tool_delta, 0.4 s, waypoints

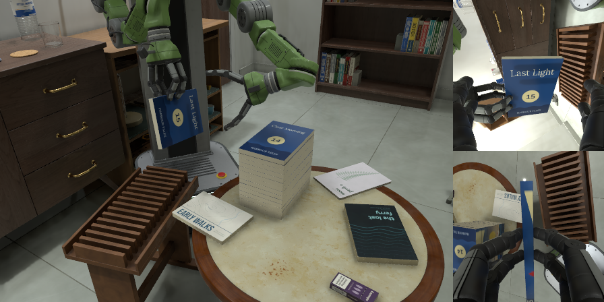R -172 368 989, 11 96 -27, -87 22 43, 7, tips 18 -12 145, 18 12 146, -18 12 146, -18 -12 146. L -36 404 1033, -93 34 14, 29 90 -32, 126, tips 19 84 141, 18 -83 141, -18 -83 141, -18 83 141. Base. Camera 1150, -2 49 87, 100 4 0

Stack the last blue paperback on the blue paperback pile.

R477483476508500465493t500522488i500467480m500467480r500533479 L499494529512495498500t500501500i500499500m500499500r500501500 B500500500
